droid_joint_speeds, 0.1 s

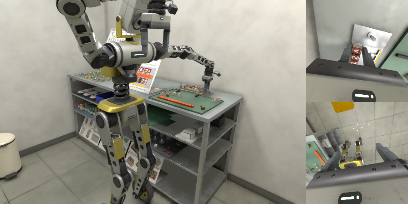R joints 148 39 -115 99 -45 98 -126, 364 -172 1267, 0 0 -100, 0 -100 0, 110. L joints 38 89 -84 33 -49 66 -64, 168 769 886, 0 0 -100, 2 -100 0, 34. Torso joints 465. Base. Camera 839 -754 1326, -60 73 -34, 76 64 2

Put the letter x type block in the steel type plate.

[0.00, 0.00, 0.00, 0.00, 0.00, 0.00, 0.00, 0.00, 0.04, 0.05, 0.04, 0.04, -0.07, 0.04, 0.03, 0.64, 0.001, 0.000, 0.000, 0.00]
